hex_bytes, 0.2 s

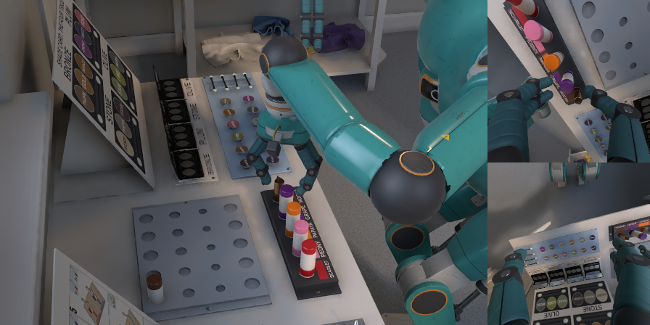R 126 561 1182, 0 100 0, 0 0 -100, 126, tips 0 -75 146, 12 74 147, -12 74 147. L 73 720 906, 4 100 -1, -94 4 33, 47, tips 0 32 145, 12 -32 147, -12 -32 146. Camera 816, 0 60 80, 100 0 0

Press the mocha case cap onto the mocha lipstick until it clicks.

8008008008008008000008008008008008008008008008009928DC7BC8008008009E7800800800800800800800800800
